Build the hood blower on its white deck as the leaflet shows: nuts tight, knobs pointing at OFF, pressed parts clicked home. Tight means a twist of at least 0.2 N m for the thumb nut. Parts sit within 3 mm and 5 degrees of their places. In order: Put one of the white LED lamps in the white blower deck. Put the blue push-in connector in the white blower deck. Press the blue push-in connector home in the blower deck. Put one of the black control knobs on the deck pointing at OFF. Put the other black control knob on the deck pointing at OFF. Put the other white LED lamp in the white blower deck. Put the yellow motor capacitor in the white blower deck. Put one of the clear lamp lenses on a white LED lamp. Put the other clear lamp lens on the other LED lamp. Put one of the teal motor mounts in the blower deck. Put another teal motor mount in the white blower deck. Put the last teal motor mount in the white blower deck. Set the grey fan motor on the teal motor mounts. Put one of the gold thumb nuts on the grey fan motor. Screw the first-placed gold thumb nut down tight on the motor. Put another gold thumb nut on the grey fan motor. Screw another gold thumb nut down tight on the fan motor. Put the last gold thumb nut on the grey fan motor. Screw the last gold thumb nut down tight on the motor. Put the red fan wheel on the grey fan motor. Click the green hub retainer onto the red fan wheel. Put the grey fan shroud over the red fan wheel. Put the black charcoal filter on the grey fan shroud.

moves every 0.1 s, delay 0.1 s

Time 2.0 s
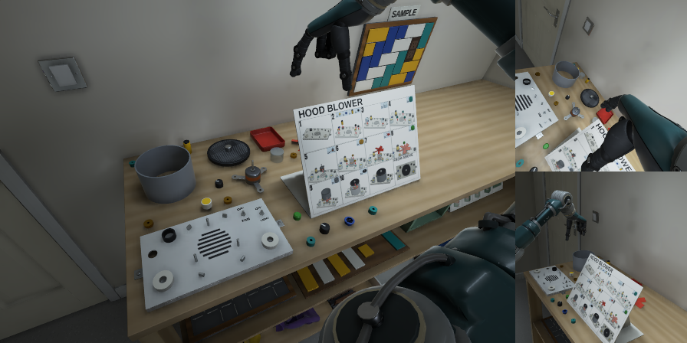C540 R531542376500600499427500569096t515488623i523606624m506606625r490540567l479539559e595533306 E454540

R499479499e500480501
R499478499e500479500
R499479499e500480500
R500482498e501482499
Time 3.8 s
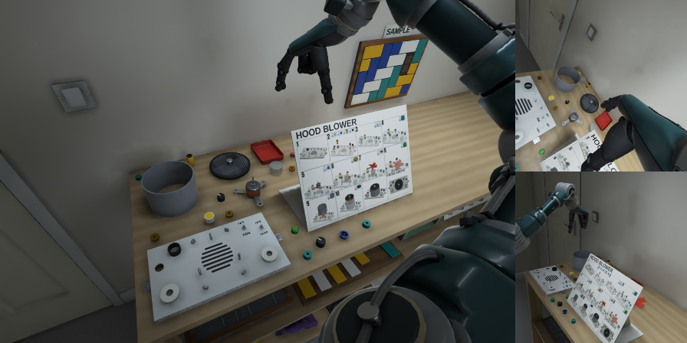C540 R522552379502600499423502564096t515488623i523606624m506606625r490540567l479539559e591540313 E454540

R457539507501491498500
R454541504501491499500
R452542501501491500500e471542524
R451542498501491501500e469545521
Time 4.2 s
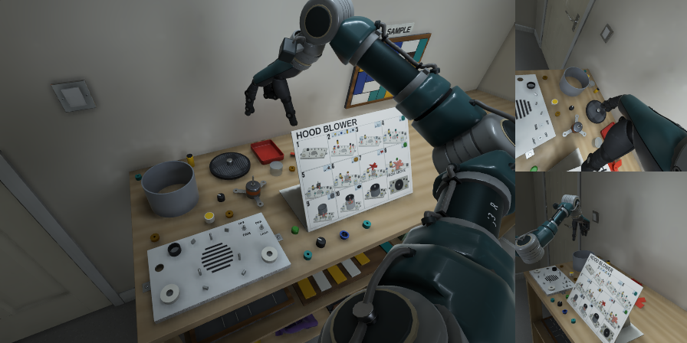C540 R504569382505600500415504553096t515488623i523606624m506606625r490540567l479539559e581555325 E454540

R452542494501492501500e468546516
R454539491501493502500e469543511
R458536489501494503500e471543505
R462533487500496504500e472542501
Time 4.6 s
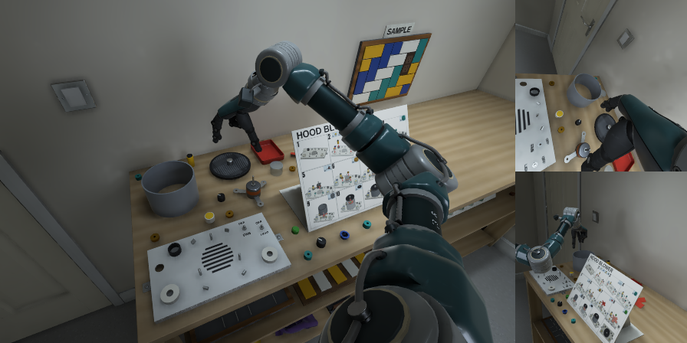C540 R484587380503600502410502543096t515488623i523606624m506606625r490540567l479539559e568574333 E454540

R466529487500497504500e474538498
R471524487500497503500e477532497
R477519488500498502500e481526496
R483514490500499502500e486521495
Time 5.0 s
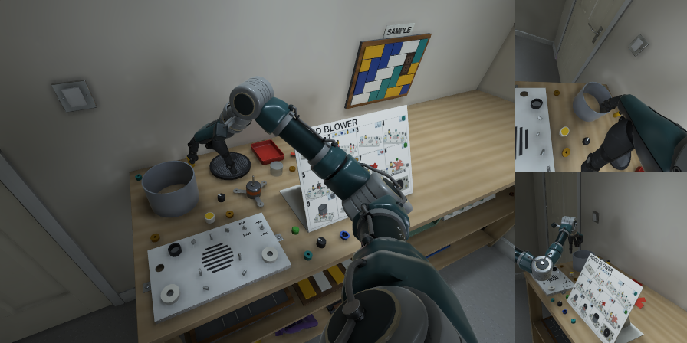C540 R469600376498600501407498537096t515488623i523606624m506606625r490540567l479539559e556590332 E454540

R489508493500499502500e491513496
R495504496e496506498
hold
hold
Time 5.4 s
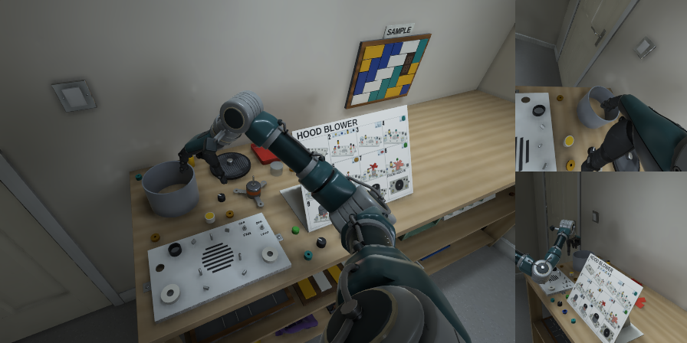C540 R464605373496600501407496536096t515488623i523606624m506606625r490540567l479539559e552596331 E454540

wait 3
R500498497
hold
R500498497
hold
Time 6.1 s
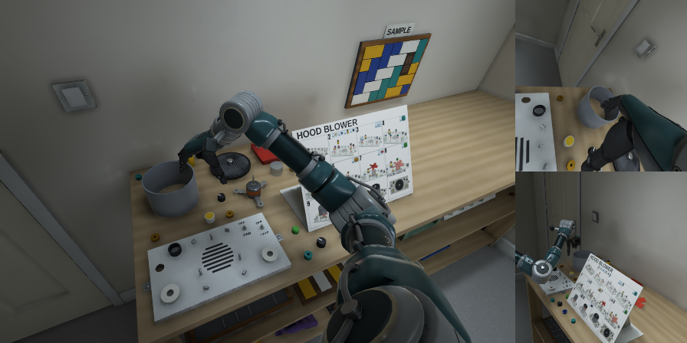C540 R464605373496600501407496536096t515488623i523606624m506606625r490540567l479539559e552596331 E454540

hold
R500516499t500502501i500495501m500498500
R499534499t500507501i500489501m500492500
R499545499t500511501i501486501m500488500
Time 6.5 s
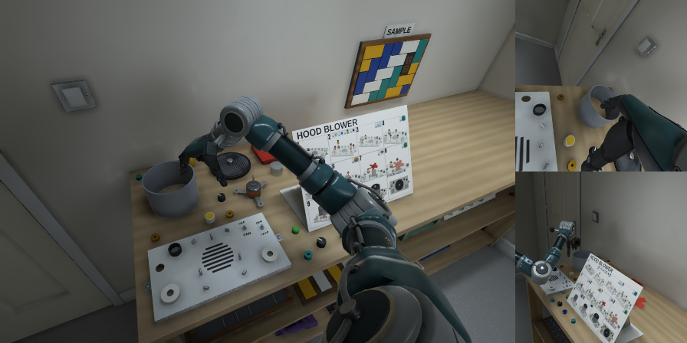C540 R464609373496600501407496536096t515489623i523602625m506605625r490540567l479539559e553597331 E454540

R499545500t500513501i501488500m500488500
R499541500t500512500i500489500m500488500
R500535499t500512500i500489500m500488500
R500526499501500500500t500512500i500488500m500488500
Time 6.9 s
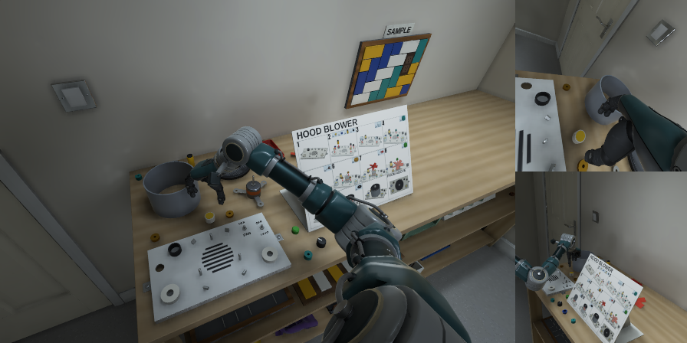C540 R464628373496600501407496536068t515504625i524586626m506589625r490540567l479539559e555603325 E454540

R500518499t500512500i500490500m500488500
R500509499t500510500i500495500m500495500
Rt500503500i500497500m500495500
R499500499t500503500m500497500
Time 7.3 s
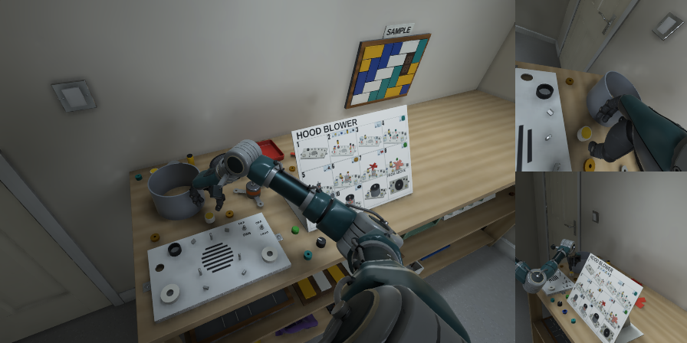C540 R464634373496600502407496536042t515518625i524575626m506576625r490540567l479539559e556606323 E454540

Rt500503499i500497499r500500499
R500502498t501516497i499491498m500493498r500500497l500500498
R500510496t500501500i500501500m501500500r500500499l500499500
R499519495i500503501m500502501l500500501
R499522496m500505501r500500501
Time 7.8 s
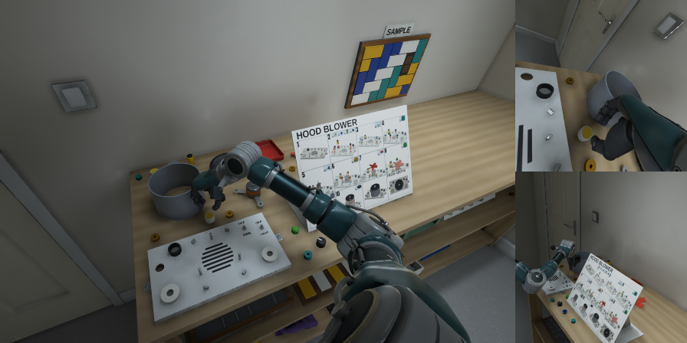C540 R464636373496600502407495536027t516527623i523569624m506569624r490540565l479539558e556607322 E454540

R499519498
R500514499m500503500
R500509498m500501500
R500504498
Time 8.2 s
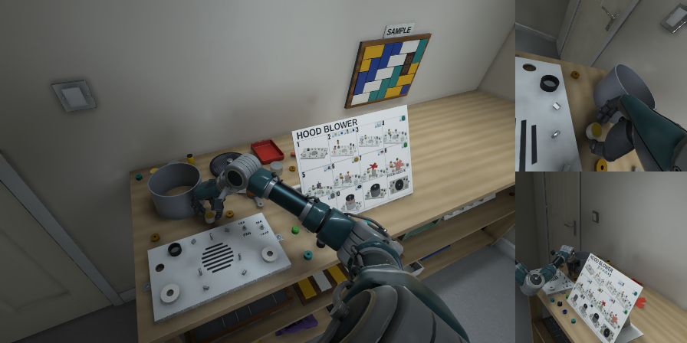C540 R463644372496600502407496536038t515520624i524574626m506574625r490540566l479539560e556610320 E454540

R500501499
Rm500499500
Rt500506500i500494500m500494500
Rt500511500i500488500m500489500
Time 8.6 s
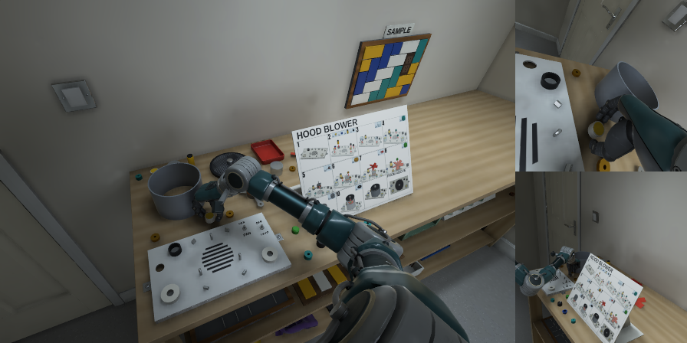C540 R464646372496600502407496536039t515520624i524574626m506575625r490540566l479539560e556610320 E454540

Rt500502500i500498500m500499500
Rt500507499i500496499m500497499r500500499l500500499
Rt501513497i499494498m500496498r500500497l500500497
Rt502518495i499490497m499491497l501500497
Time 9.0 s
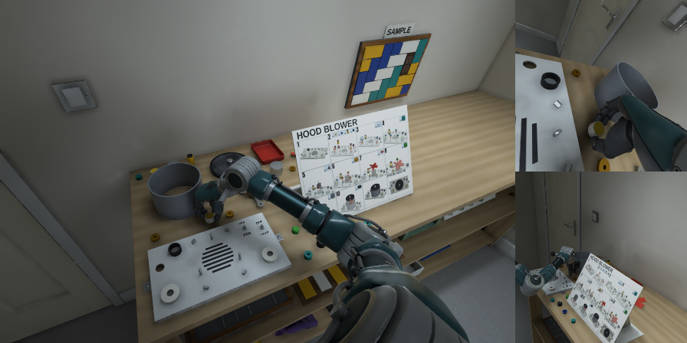C540 R464646372496600502407496536027t515526624i524568626m506569625r490540566l479539560e556610320 E454540

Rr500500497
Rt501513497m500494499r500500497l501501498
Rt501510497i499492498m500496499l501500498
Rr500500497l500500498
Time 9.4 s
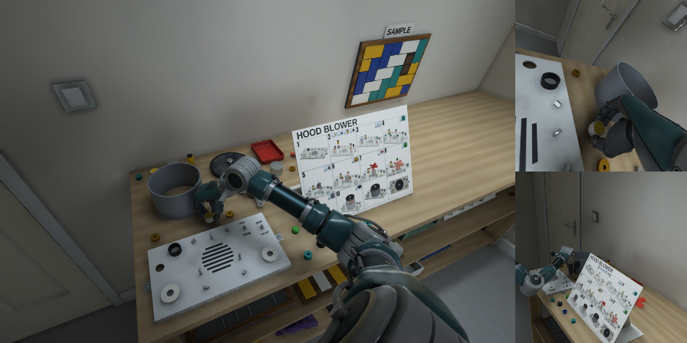C540 R464646372496600502407496536022t515529624i524567625m506566625r490540562l479540556e556610320 E454540

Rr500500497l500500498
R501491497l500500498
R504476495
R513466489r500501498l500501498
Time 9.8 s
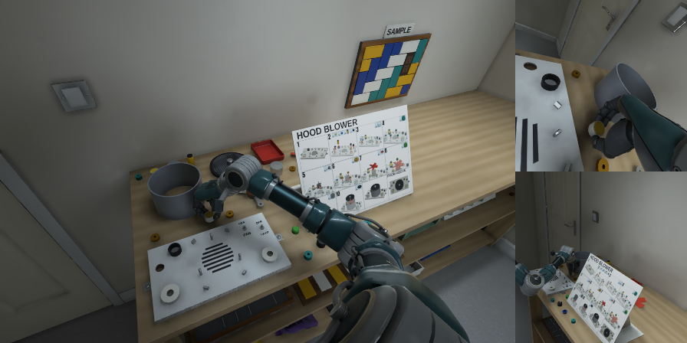C540 R464643372496600502407496536022t515528624i524567625m506565625r490540559l479540553e556610320 E454540

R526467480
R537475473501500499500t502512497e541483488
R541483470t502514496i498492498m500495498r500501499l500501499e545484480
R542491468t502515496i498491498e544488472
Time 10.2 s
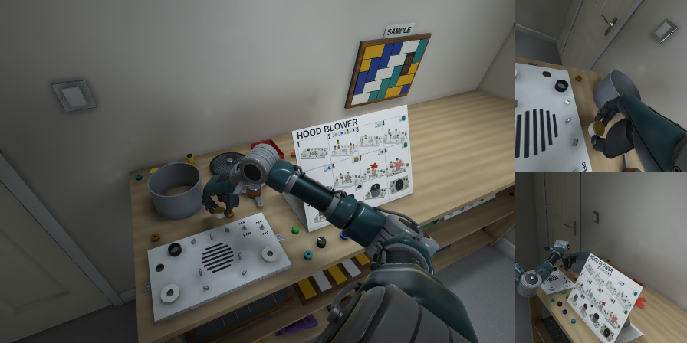C540 R476631364496600503407496536022t515528624i524567625m506565625r490541557l478541552e568603318 E454540

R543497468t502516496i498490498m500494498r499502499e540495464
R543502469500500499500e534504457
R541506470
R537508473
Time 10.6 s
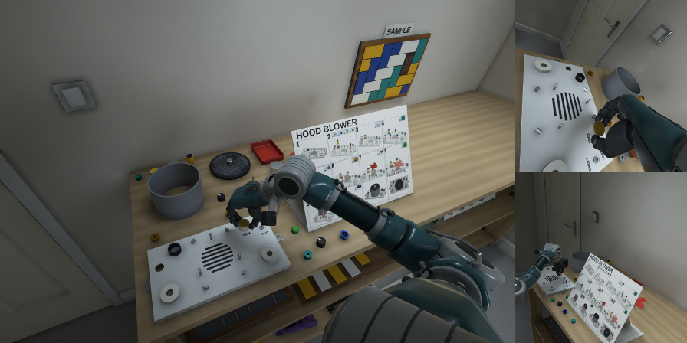C540 R494630351496600503407495536022t515529624i523567626m506565624r490543556l478542551e585601304 E454540

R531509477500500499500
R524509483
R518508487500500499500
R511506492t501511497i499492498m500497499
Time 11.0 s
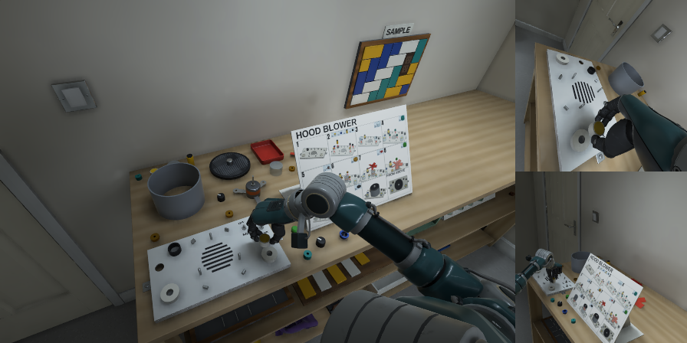C540 R506633343496600504407495536022t515529624i523567626m506565624r490543556l478542551e592605287 E454540

hold
hold
Rt501511497
hold
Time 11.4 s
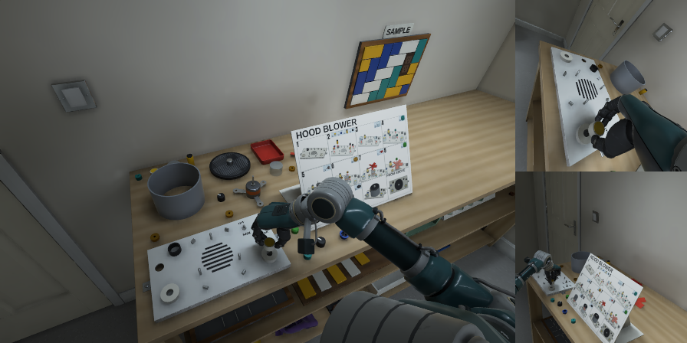C540 R508634342497600504407496536022t515528624i523567626m506565625r490543556l478542551e593605282 E454540

hold
hold
hold
R499500500
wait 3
R500501498
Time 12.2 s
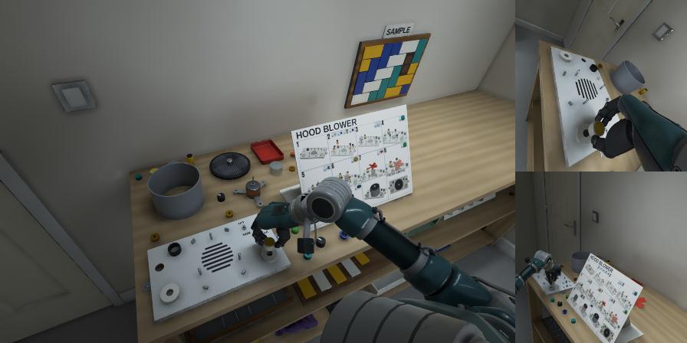C540 R508634342497600504407496536022t515528624i523567626m506565625r490543556l478542551e593605283 E454540

R500503497
R500505496500500501500
R500505496500500502500
R500505497
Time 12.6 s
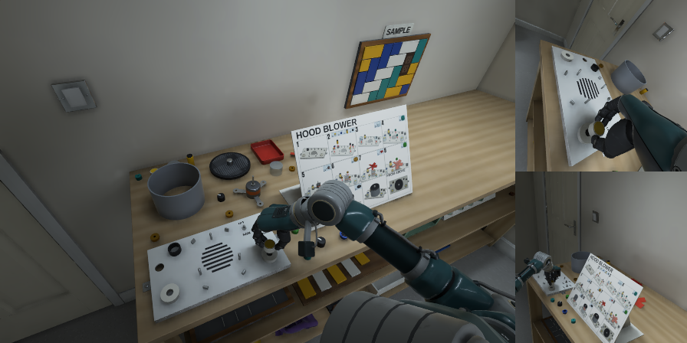C540 R508636341496600504407495536022t515528624i523567626m506565625r490543556l478542551e593606281 E454540

R500504498
R499504499
R499505499
R499505500
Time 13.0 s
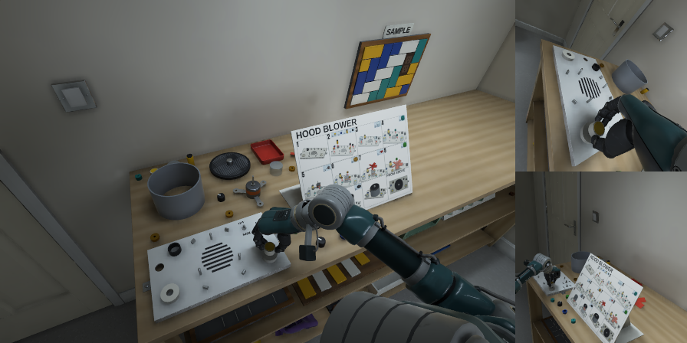C540 R508638341495600504407494536022t515528624i523567626m506565625r490543556l478542551e593606279 E454540

R499504499
R499504499
R500504499
R500504499
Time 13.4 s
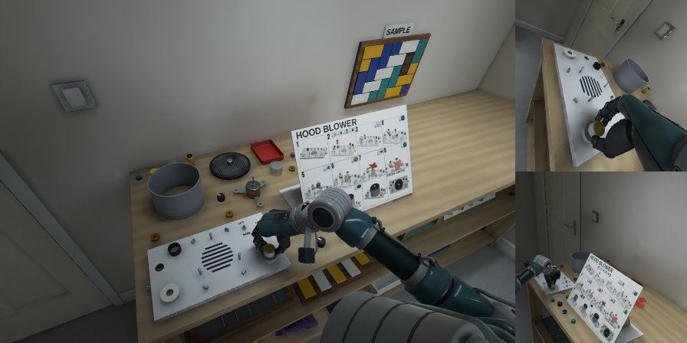C540 R508640341495600504407494536022t515528624i523567626m506565625r490543556l478542551e593607279 E454540

R499504499
R499504499
R499500499t501513497m500496499
Ri499491498
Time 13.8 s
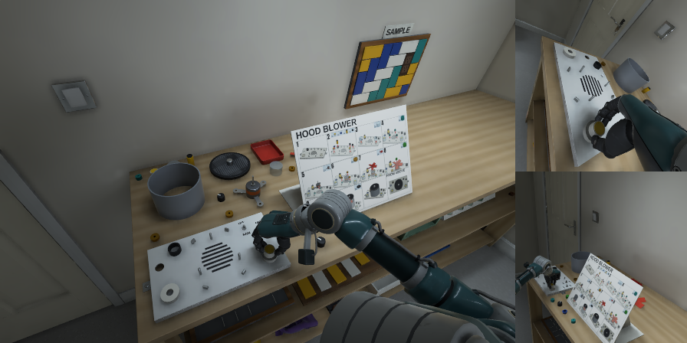C540 R508641341495600504407494536022t514528624i523566626m506565624r490543556l478542551e593607278 E454540

R499500500
Rm500495498
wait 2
R500502499t502511497i499493498m500497499
R500504499t502516495i499490497m500494498
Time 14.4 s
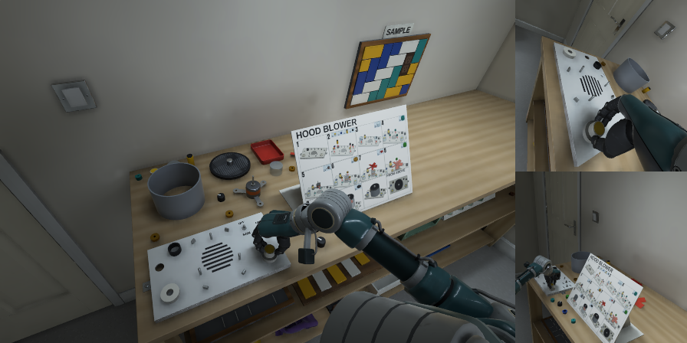C540 R508641341495600504407494536022t514528624i524566626m506565625r490543556l478542551e593607279 E454540

R499506499t503520494i498488496m500493497
R499508499t503522493i498487496m500491497
R500510499t503525491i498486495m500490496
R500511500t504527490i498485495
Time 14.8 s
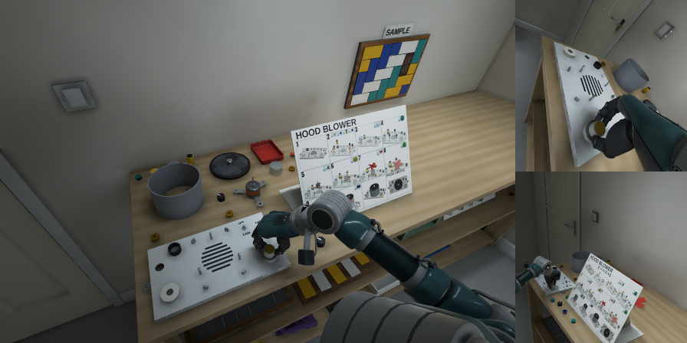C540 R508641341495600504407494536021t514529624i524566625m506565624r490543556l478542551e593608279 E454540

R499510500i498486496m499489496
hold
hold
R499505499500500500500
R500501499t503520494i498489497m500492497
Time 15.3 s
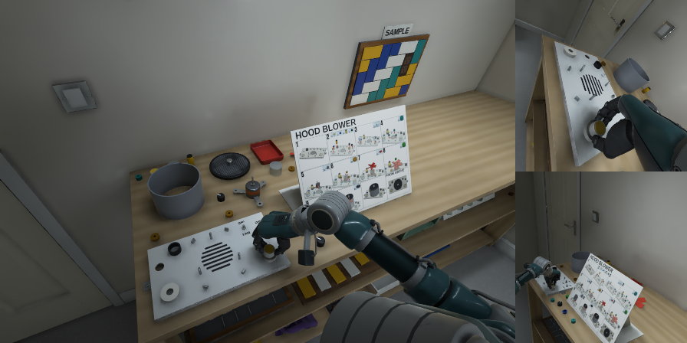C540 R508642342495600504407494536021t514529623i524566625m505565624r490543556l478542551e592608279 E454540

R499501499t501507498i499496499m500497499
Rt500499500i500500499m500500499
Rt500499500i500501500m500501500
Rt500499500i500502500m500502500
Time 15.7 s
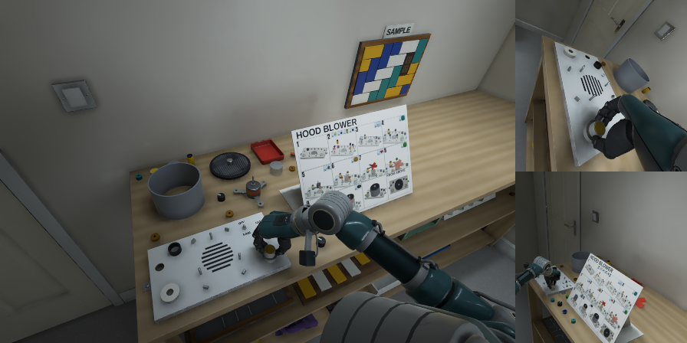C540 R508641341495600504407493536022t514529624i524567625m505565624r490543556l478542551e593608278 E454540

Rt500498500i500502500m500502500
Rt500497500i500504500m500504500
Rt500496500i500502500m500503500
Rt501497500i500502500m500501500r500499502l500499501
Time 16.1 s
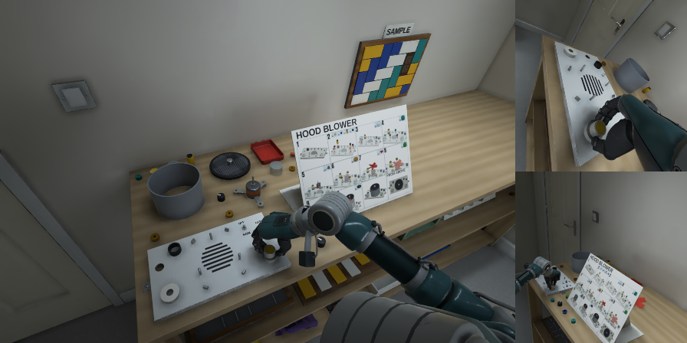C540 R508642341495600504407494536028t514526624i524570625m505568624r490543556l478542551e593608277 E454540

Rm501501501r501497503l500500503
Rt501499500m501501501r500498506l500499503
Rt501499501m501502501r500499504l501498506
Rr500500503
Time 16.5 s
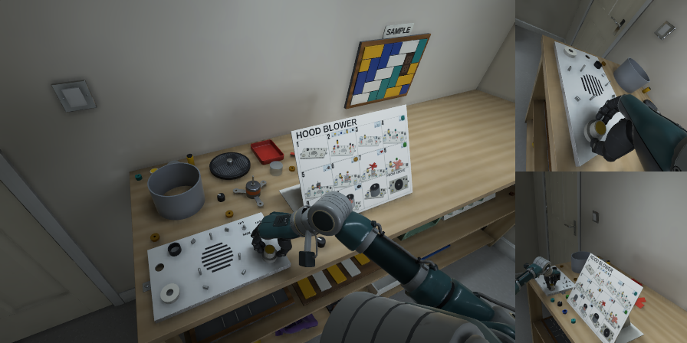C540 R508642341495600504407493536033t514523624i524572625m506571625r490540559l478541554e593608277 E454540

Rr500500502l500500503
Rr500500502l500500502
R500497500r500500502
R503485501r500500502
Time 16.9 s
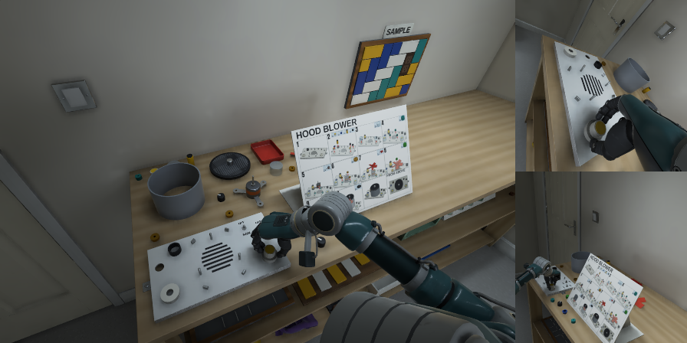C540 R508642341495600504407493536035t515522625i524572625m506572625r490540563l478539559e593608277 E454540

R510474502500502500500t500501500r500500502l501500501
R526479507500504500500i500499500m500499500
R541491513499506500500r500500501
R549500516499507499500
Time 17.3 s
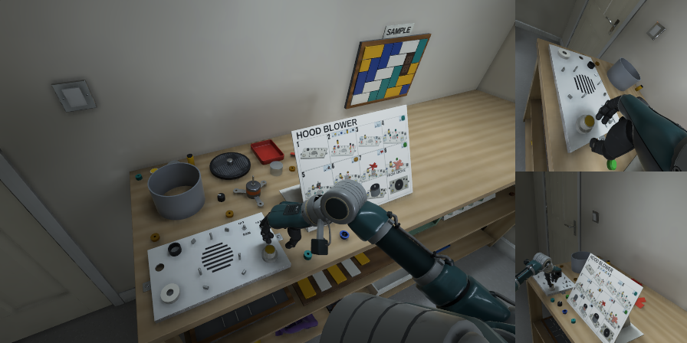C540 R516634343495600504409493540033t515523625i524571625m506572625r490540566l479539560e595605276 E454540

R550503517499507499500
R550505517499507499500
R550505517499508499500
R548505517500507499500
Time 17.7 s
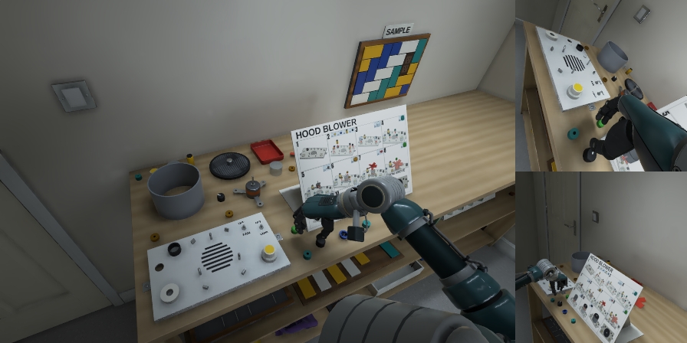C540 R538635351496600503413494550033t515523625i524571625m506571625r490540566l479539560e597604269 E454540

R544505515500507500500
R538504513499506500500
R531503511499504499500
R523502509500503499500
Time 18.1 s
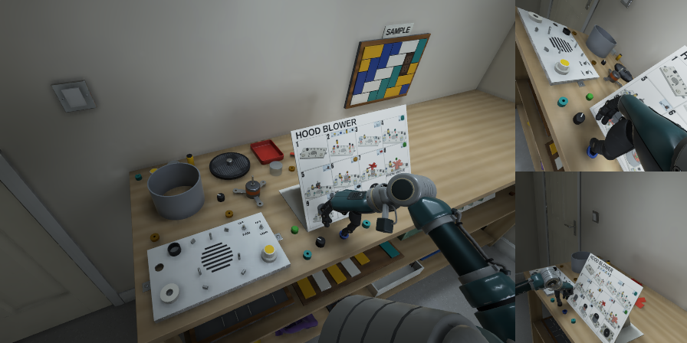C540 R556637358495600503418495558033t515523625i524571625m506571625r490540566l479539560e597603267 E454540

R516501506
R508500503
hold
hold
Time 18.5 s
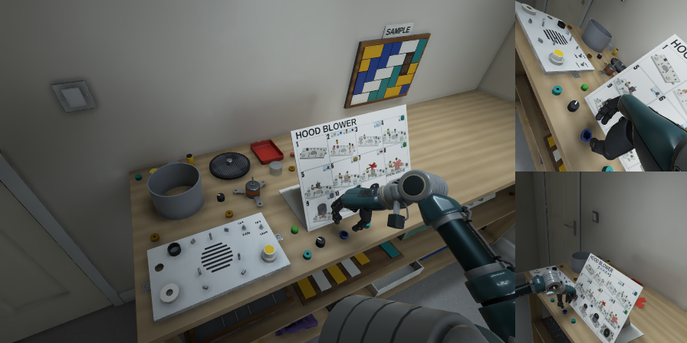C540 R562638360496600503420495559033t515523625i524571625m506571625r490540566l479539560e598603267 E454540

hold
hold
R500510498
R501519497
R501521497500501500500
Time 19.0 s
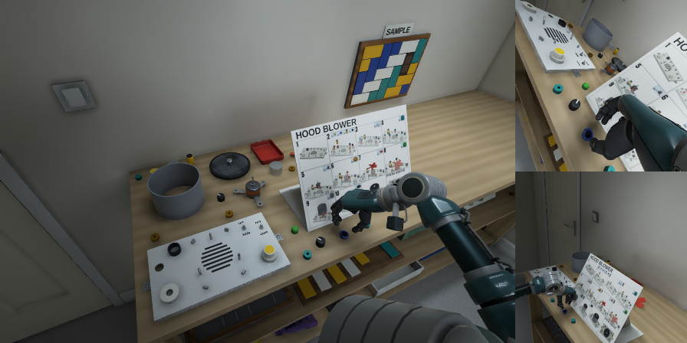C540 R562641360496600503419495559033t515523625i524571625m506571625r490540566l479539560e598603267 E454540

R500517499
R500513499
R499509499
R499505500
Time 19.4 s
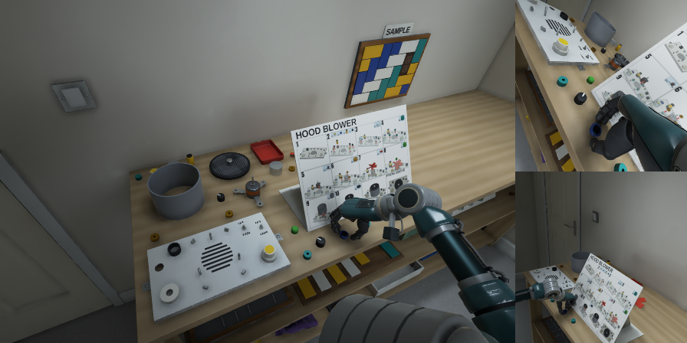C540 R563648359496600503420495560033t515523625i524571625m506571625r490540566l479539560e596606265 E454540

hold
hold
Rt500503500i500498500m500497500
Rt500506500i500492500m500492500
Ri500490500m500490500
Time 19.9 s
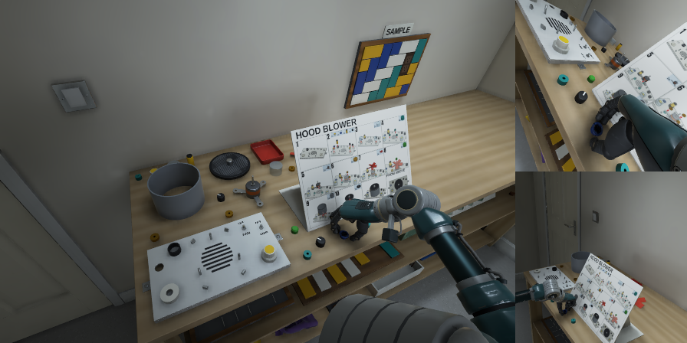C540 R563649359496600503420495560030t515524625i524570625m506569625r490540566l479539560e596606265 E454540

Rt500505500i500495500m500495500
Rt500502500i499500500m500500499
Rt501507498i499499499m500500499r500500499l500500499
Rt501510497i499496499m500497499r500500497l500500497
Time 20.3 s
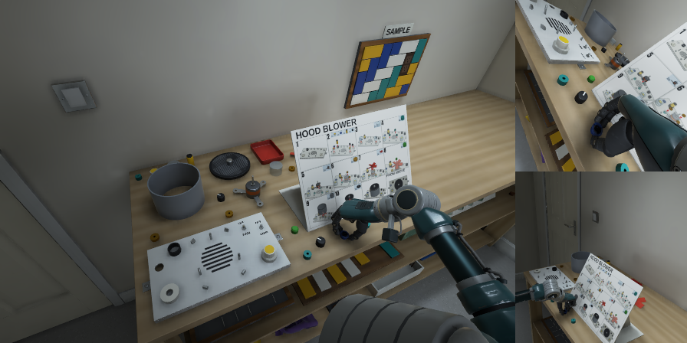C540 R563648359496600503420495560022t515527625i524565626m506564625r490540566l479539560e596606265 E454540

hold
Ri499494499m500496499r500500497l501500497
Rr500500497l501501498
Rt500506499m500496499l501501498
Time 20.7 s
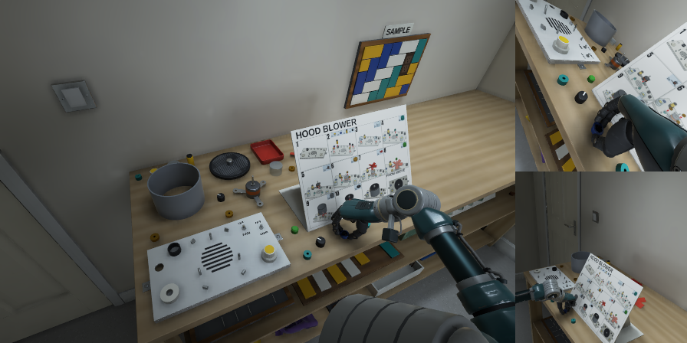C540 R563649359496600503420495560018t515531624i524565626m506563625r490540562l479539556e596606265 E454540

R498497499i499494498r500500497l500500498
R494485498l500500498
R488473497m500498499r500501497l500500498
R475470495
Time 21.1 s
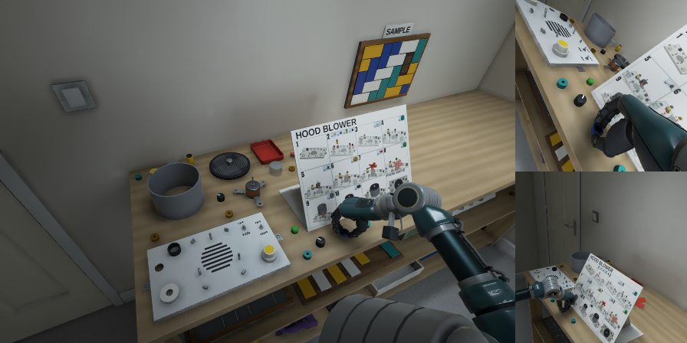C540 R561644359496600503420495560018t515529624i523563625m506562625r490540559l479540554e596605265 E454540

R462474492t501508498i500496499l500501498
R453478490
R451481490r499501499e501496512
R450485490500500501500
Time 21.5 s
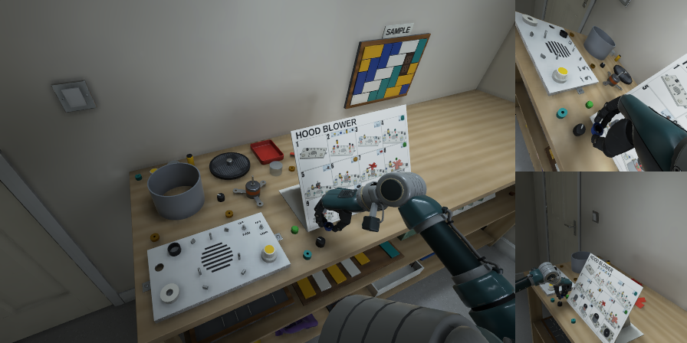C540 R545634356497600503420495560018t515530624i524564625m506562625r490541557l478541552e597604267 E454540

R450488489
R449490489r500501499l500501499
R448493489500500501500
R448496489
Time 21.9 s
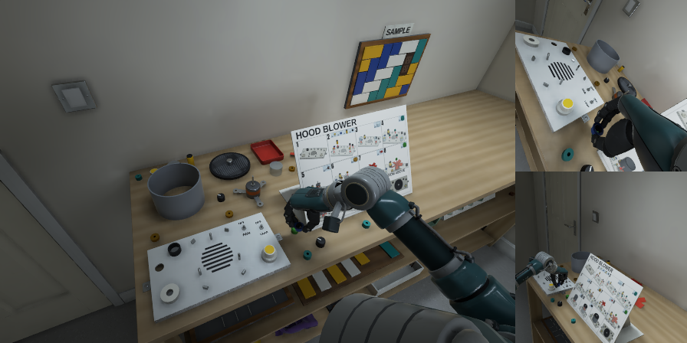C540 R524629351496600503420495560018t515530624i524564625m506562625r490542556l478542551e596603275 E454540

R448497489
R449498489500500501500
R449499489500500502500
R449500489
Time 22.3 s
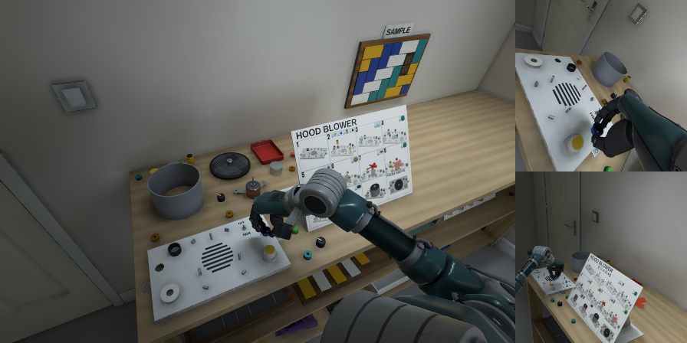C540 R503628346495600502420495560018t515530624i524564625m506562625r490542556l478542551e592604288 E454540

R448500489
R448501489500500501500
R449503489e464512532
R449506489e458521524
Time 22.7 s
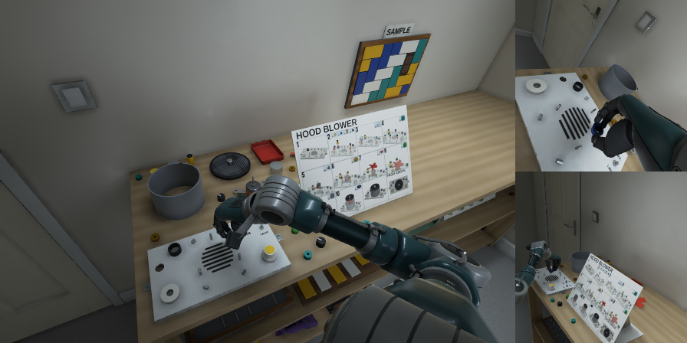C540 R481629342495600502420494560018t515530624i524564625m506562625r490542556l478542551e582604305 E454540

R449508489499500502500e453526515
R450511489e452528508
R451513488
R455514489
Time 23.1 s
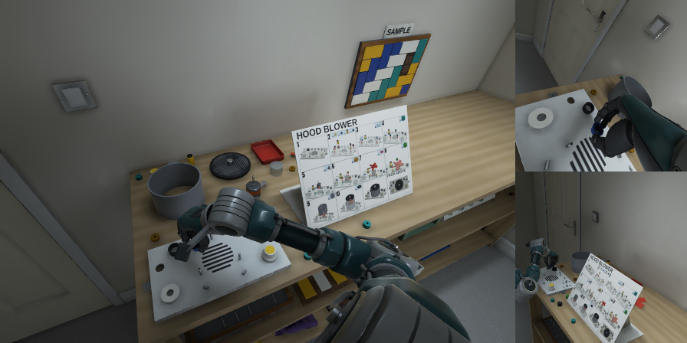C540 R460633337493600501420494560018t515530624i524564625m506562625r490542556l478542551e562614312 E454540

R459514490
R466513491
R472510493
R480508495
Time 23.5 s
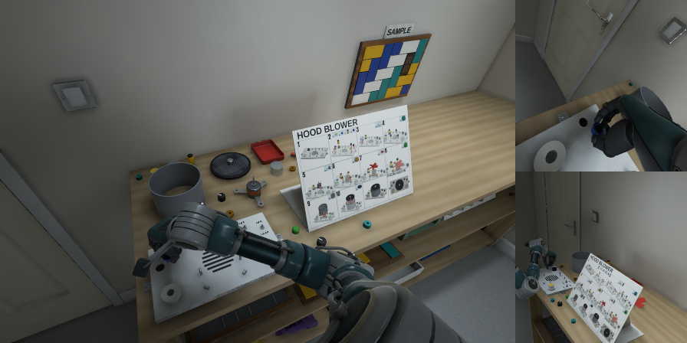C540 R443639334494600502420494559018t515530624i524564625m506562625r490542556l478542551e544622312 E454540

R486505495500500501500
R492502497
hold
hold
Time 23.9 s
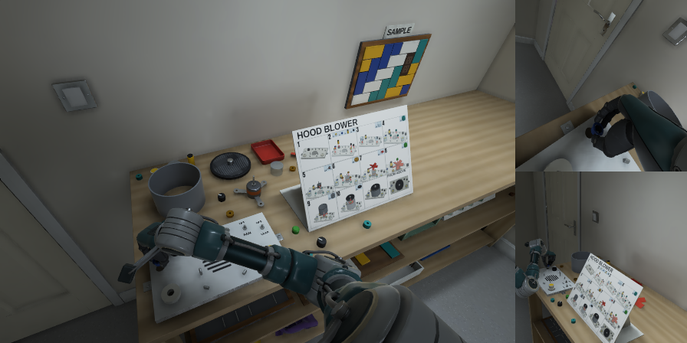C540 R438641333493600501420493560018t515530624i524564625m506562625r490542556l478542551e538624311 E454540

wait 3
R501500498
hold
hold
R500499499
hold
hold
R500501498501500501500
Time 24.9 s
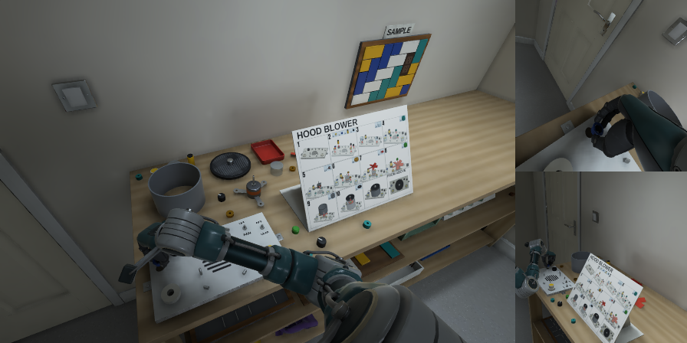C540 R438641332493600501420493559018t515530624i524564625m506562625r490542556l478542551e539624311 E454540

R500503497502500502500
R500504497502500502500
R499504497501500502500
R499504497
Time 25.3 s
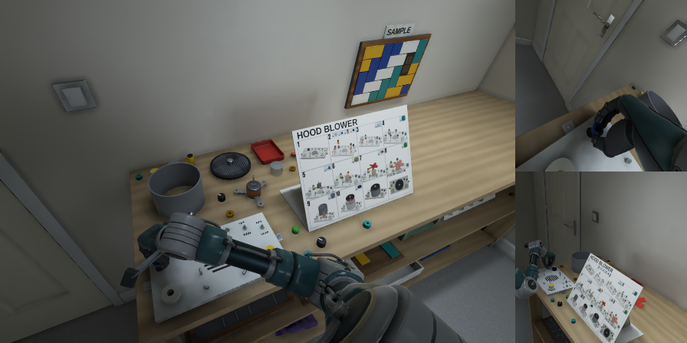C540 R438642332490599503420490559018t515530624i524564625m506562625r490542556l478542551e540625309 E454540

R500504498
R500504498
R500504499
R500504499
